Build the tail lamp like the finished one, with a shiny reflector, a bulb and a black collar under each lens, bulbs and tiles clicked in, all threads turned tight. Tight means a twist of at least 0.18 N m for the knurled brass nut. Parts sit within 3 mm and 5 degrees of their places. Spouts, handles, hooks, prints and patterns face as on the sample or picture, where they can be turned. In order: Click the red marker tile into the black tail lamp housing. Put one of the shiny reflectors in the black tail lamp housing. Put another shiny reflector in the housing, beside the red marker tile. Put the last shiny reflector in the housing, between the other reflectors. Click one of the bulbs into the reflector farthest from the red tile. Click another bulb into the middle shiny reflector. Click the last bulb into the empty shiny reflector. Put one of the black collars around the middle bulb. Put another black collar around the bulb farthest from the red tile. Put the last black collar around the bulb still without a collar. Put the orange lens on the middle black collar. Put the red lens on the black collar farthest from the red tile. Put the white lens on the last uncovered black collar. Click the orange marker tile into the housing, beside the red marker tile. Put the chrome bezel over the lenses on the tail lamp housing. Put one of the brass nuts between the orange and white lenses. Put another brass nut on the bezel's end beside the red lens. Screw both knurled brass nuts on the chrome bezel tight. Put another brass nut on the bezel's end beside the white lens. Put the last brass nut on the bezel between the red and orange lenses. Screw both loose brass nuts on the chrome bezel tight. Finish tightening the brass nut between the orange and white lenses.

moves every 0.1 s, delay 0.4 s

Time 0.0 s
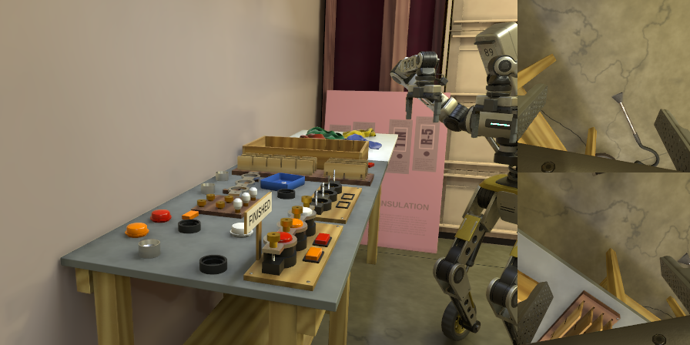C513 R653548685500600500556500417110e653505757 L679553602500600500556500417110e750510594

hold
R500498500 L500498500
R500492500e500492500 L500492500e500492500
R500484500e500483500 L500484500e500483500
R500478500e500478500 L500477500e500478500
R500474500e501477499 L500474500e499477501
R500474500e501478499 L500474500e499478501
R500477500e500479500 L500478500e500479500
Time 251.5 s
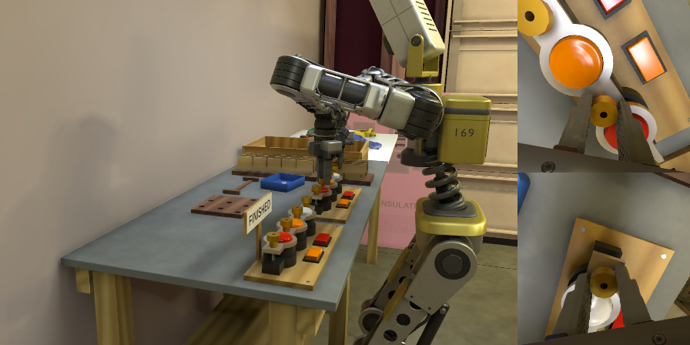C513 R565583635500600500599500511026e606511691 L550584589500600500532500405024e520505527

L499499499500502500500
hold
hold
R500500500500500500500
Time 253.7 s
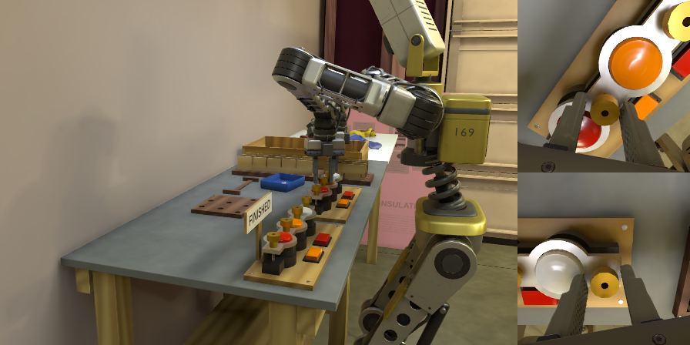C513 R565584634500600500500500600035e606512691 L550584589500600500598500521034e522500528

R500500500500452500500e500498500 L500500500500452500500
R500500500500444500500 L500500500500445500500
R500500500500443501500 L500500500500443500500e507487505
R500500500500443501500 L500500500500443500500
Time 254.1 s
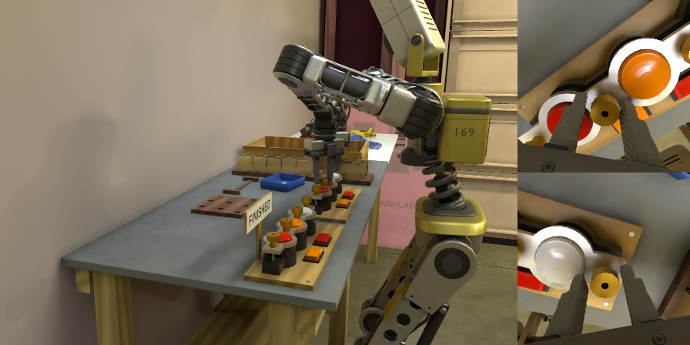C513 R565584634500600500459500591035e606512691 L550584589500600500580500560034e523498529

R501500500500443500500 L500499500500443500500
R500500500500443500500e501498500 L500500500500443500500
R500500500500443500500 L500500500500443500500
R500500500500443500500 L500500500500443500500
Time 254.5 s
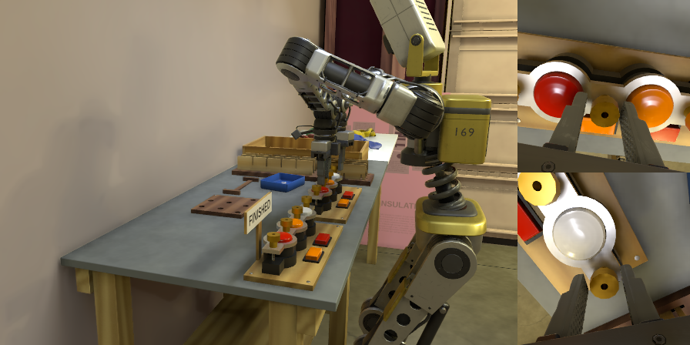C513 R565584634500600500405500530035e607512691 L550584589500600500510500600034e525493531

R500500500500450500485 L500500500500451500484
R500500500500489500500 L500500500500489500500
R500500500500531500500e499497499 L500500500500531500500
R499500500500553500500 L500500500500553500500
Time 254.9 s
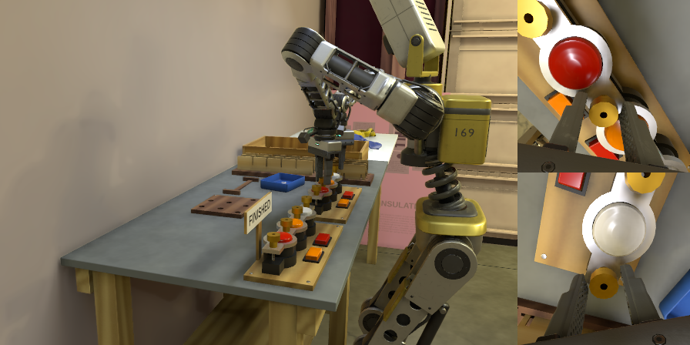C513 R565584634500600500409500459035e607512691 L550584589500600500441500580034e529488533

R500500500500557500500 L500500500500557500500
R500500500500557500500 L500500500500557500500
R500500500500557500500e500498499 L500500500500557500500e494510496
R500500500500557500500 L500500499500557500500
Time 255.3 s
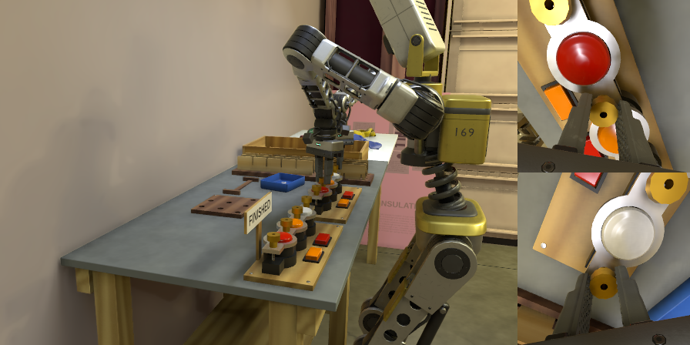C513 R565584634500600500400500491025e607512691 L550584589500600500470500596025e528490532

R501500500500557500500 L500500499500557500500
R501500500500558500500e500500500 L500500499500557500500
R501500500500558500500 L500500499500557500500
R501500500499557500500e501498499 L500500499500558501500
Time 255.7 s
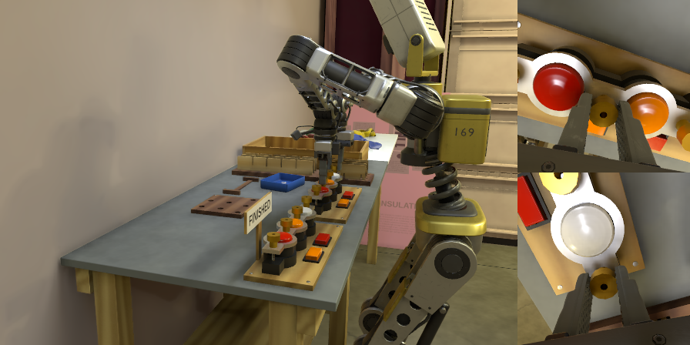C513 R565584634500600500420500560025e606512691 L550584589500600500542500591025e525495530

R501500499499557500500 L500500499500557501500
R501500499499557500500 L500500498500557500500
R501500499499557500500 L499499498499557500500e497506497
R501500499499557500500 L499499498499557501500
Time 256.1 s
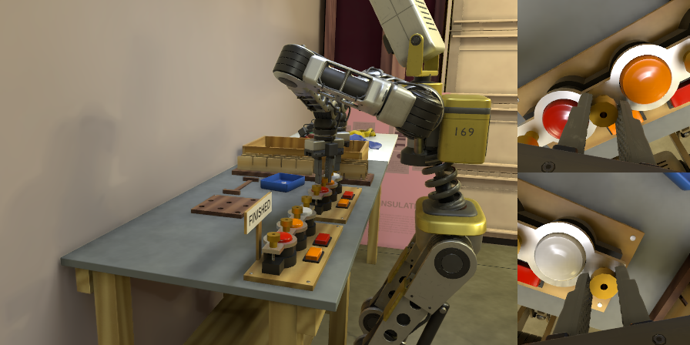C513 R565584634500600500491500600025e606512691 L550584589500600500596500529025e522500529

R501500498499557500500e501498500 L499499499500557501500
R501500498499557500500 L499499499500557500500
R501500498499557500500 L499499499500557500500
R501500498499557500500e500499500 L499499499500557501500e499504499
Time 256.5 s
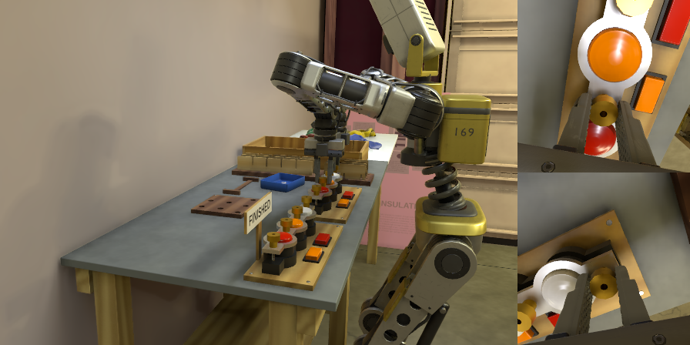C513 R565584635500600501568500573025e606512691 L550584589500600500586500449025e521503528

R500500498499553500500 L499499499500554501500
R500500498499534500500 L499499499500534500500
L499499499500513500500
R500500498499502501500
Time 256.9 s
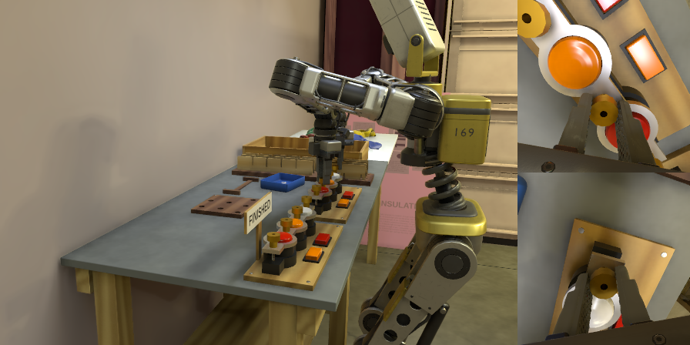C513 R565584635500600501599500489025e606512691 L550584589500600500510500400024e520507527

hold
hold
R500500500500500500500 L500500500500500500500
hold
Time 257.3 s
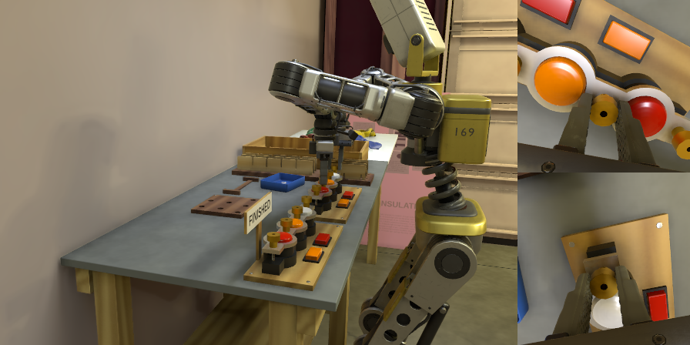C513 R565584635500600500595500468025e606512691 L550584589500600500489500401024e519508527

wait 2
R500500499500476500510 L499500499500476500510
R500500498500453500500 L499499499500453500500
R500500498500443500500e499499500 L500499500500443500500
R500500499500443500500 L500500500500443500500
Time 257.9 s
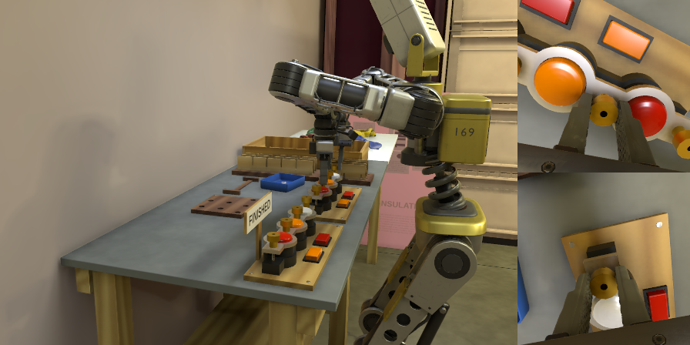C513 R565584635500600500595500468025e607512691 L550584589500600500488500401024e520508527

R500500500500443500500 L500500500500443501500e503491503
R500500500500443500500 L500500500500443500500
R500500500500443500500e501498501 L501500500500443500500
R500500500500443500500 L500500500500442500500
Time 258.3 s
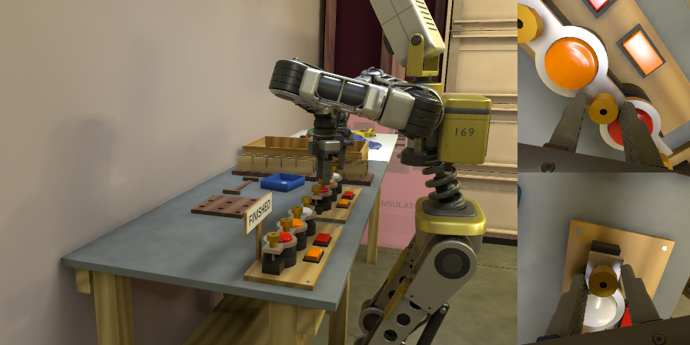C513 R565584634500600500591500541035e606512691 L550584589500600500559500419034e520506527

R500500500500443500500 L500500500500443500500e504489503
R500500500500443500500 L500500500500443500500
R500500500500443500500 L500500500500443500500
R500500500500443500500e501500501 L500500500500443500500
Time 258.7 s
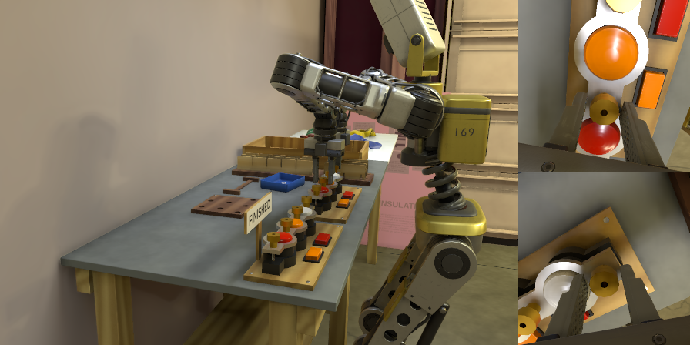C513 R565584634500600500530500595035e606512691 L550584589500600500600500490034e521503528

R500500500500443500500 L500500500500443500500
R500500500500442500500 L500500500500443500500
R500500500500442500500e502499500 L500500501500443500500e507487504
R500500500500443500500 L500500500500443500500
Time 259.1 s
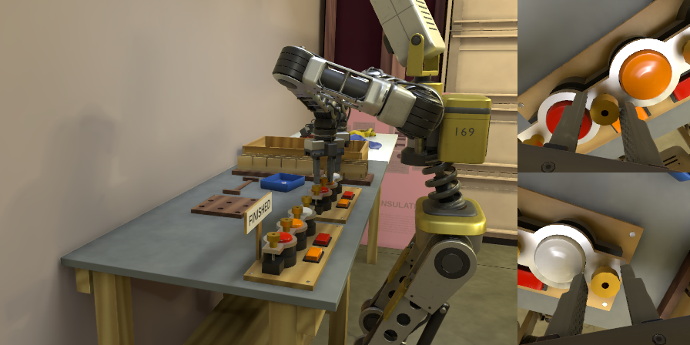C513 R565584634500600500459500591035e606512691 L550584589500600500581500559034e523499529

R500499500500443500500 L500499500500443501500
R500500500500443500500e500500500 L500499500500443500500
R500500501500443500500 L500500500500443500500
R500500500500451500484 L500500500500450500485
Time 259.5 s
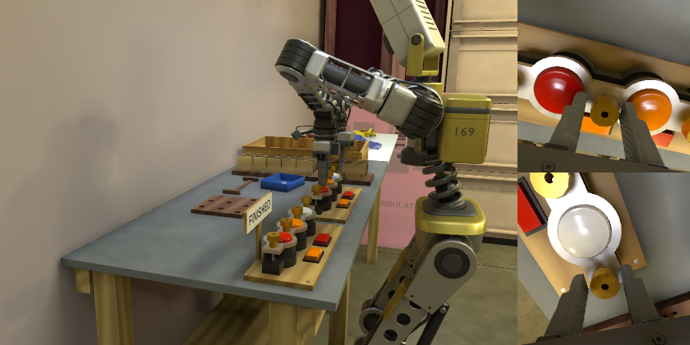C513 R565584634500600500402500520035e606512691 L550584589500600500499500600034e525494531

R500500500500490500500 L500500500500489500500
R499500500500531500500e500496500 L500500500500532500500
R499500500500552500500 L500500500500553500500
R500500500500557500500 L500500500500557500500
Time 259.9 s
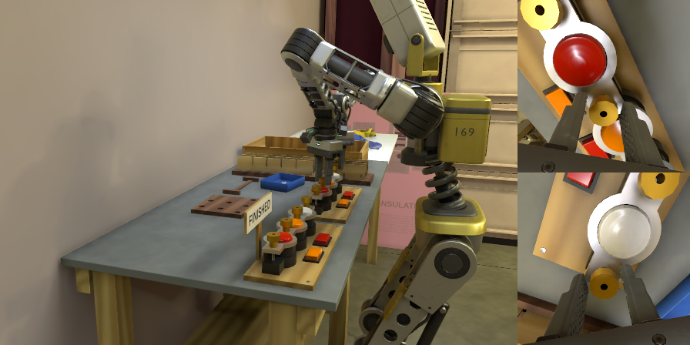C513 R565584634500600500417500444025e606513691 L550584589499600500428500569029e529488533

R500500500499558500500 L500500500500557500494
R500500500499557500500e501500500 L500500500500557500500
R500500500500557500500 L500500499500557500500
R500500500500557500500 L500500499500557500500
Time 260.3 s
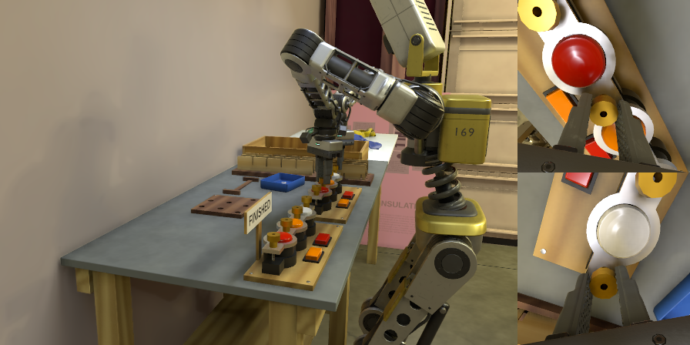C513 R565584634500600500400500501025e606512691 L550584589500600500481500598025e526493531

R501500500499557500500e501500499 L500500499499557500500
R501500500499557500500 L500500499499557500500
R501500500499557500500 L500500499500557500500e497507497
R501500499499558500500e501499500 L500500499500557500500
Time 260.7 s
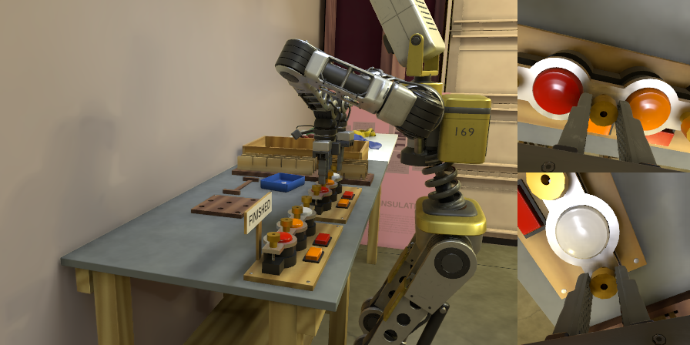C513 R565584634500600500427500568025e606513691 L550584589500600500551500586025e523498529

R501500499499558500500 L499500499500557500500
R501500499499558500500 L499500499500557500500
R501500499499558500500e502499500 L499500499500557501500
R500500500500488500500 L500500500500488500500
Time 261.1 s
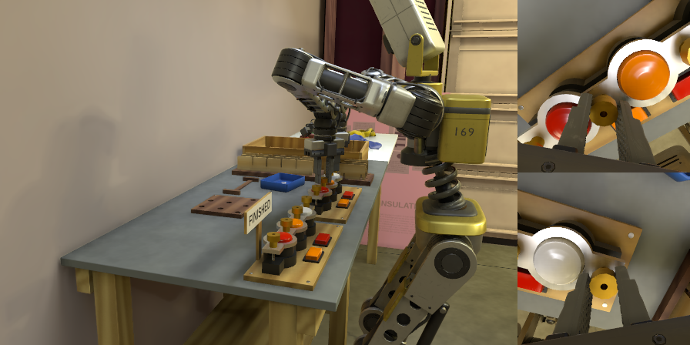C513 R565584634500600500511500599025e606512691 L550584589500600500600500509025e522502528

hold
R499500500
hold
hold
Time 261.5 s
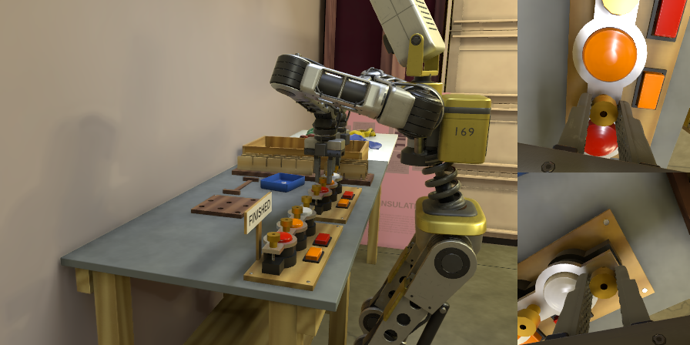C513 R565584634500600500558500582025e606512691 L550584589500600500591500459025e521505527

L500500500500522500500
L500500500500544500500e499503500
L500500500500553500500
L500499500500553500500
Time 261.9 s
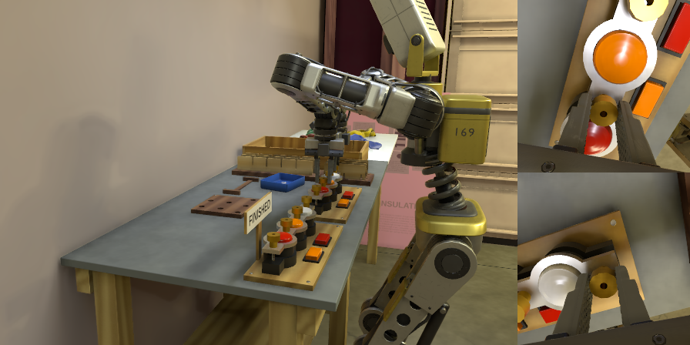C513 R565584634500600500541500591025e606512691 L550584589500600500598500478025e521504528

L500499500500553500500
L500499500500554500500
L499499500500555500500e499503499
R500500500 L500500500500487500500
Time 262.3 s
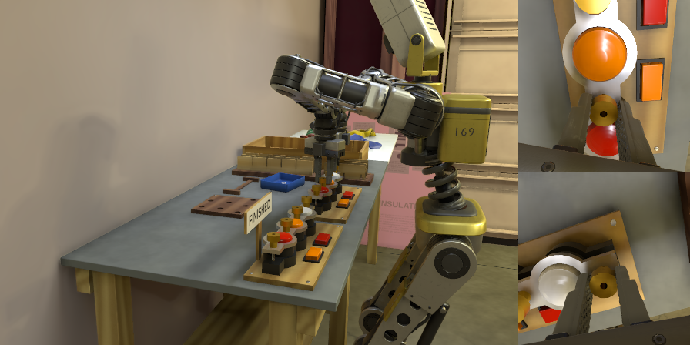C513 R565584634500600500541500591025e606512691 L550584589500600500561500421025e520506527

hold
hold
hold
hold
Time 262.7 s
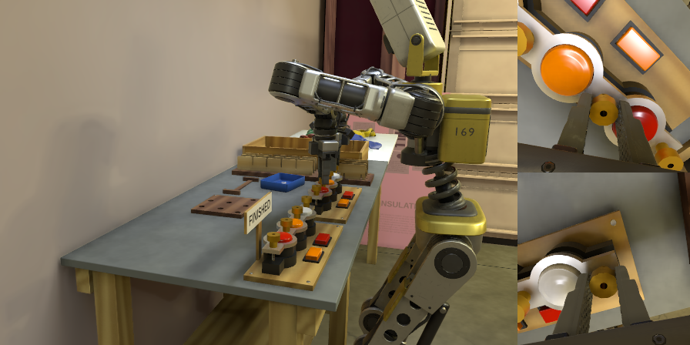C513 R565584634500600500541500591025e606512691 L550584589500600500519500402026e520507527

R500500500500500500510
hold
hold
hold
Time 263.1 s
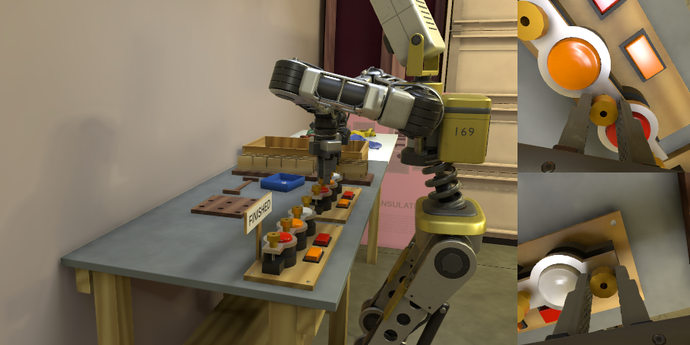C513 R565584634500600500541500591025e606512691 L550584589500600500538500407025e520507527

R500500500500493500500
R500500500500472500500
R500500500500453500500
R500500500500445500500e500500500
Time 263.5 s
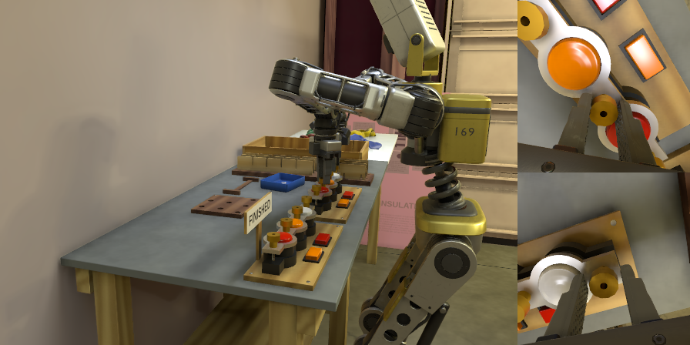C513 R565584634500600500540500592035e606512691 L550584589500600500538500407025e520507527

R500500500500450500500
R500499500500470500500
hold
R500500500
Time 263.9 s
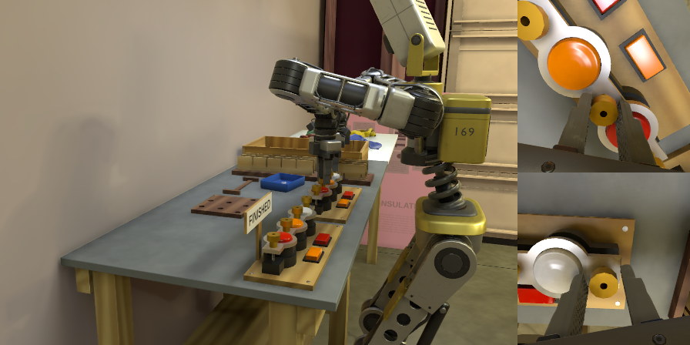C513 R565584634500600500484500599035e606513691 L550584589500600500538500407025e520507527

R500500500500500500485
hold
hold
hold
